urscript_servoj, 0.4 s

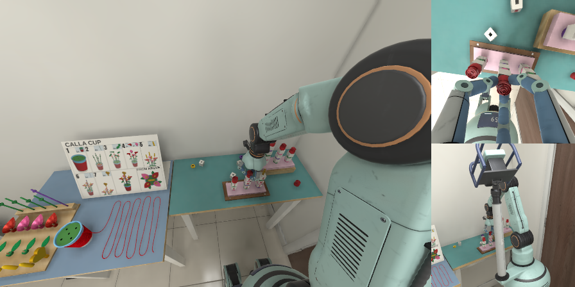R joints 1 13 121 0 38 110, 386 -4 952, 0 0 -100, -36 -93 0, 21, tips 0 -18 145, 18 9 146, -14 10 145. Torso joints 272. Base. Camera 53 199 1523, 69 -9 -72, -13 -99 0
servoj([0.0103, 0.2269, 2.1144, 0.0040, 0.6566, 1.9240])
rq_move(218)
set_thumb([0.000, -0.018, 0.145])
set_index([0.018, 0.009, 0.146])
set_middle([-0.014, 0.010, 0.145])
set_torso([0.272])
set_base([0.000, 0.000, 0.0000])

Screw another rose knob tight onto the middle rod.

servoj([0.0077, 0.2301, 2.1093, 0.0056, 0.6634, 2.2423])
rq_move(245)
set_thumb([0.000, 0.005, 0.132])
set_index([-0.014, -0.006, 0.124])
set_middle([0.010, -0.010, 0.126])
set_base([0.000, 0.000, 0.0003])
